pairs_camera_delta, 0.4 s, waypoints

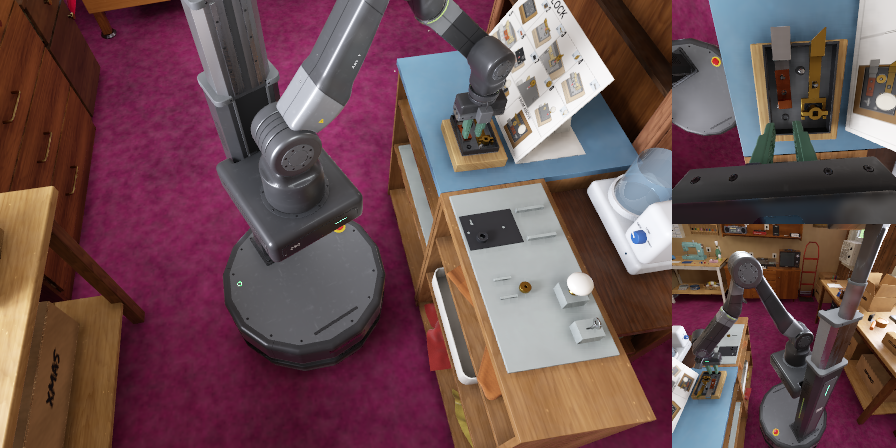R 344 -233 1249, 4 52 85, 99 -16 5, 22. Base. Camera 1044, -4 -53 -85

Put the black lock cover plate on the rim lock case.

position x=+0 y=+135 z=-89 rotation rx=-0.7 ry=-7.1 rz=-11.1 grip=+20 | base forward=+0 left=+0 turn_left=+0.0
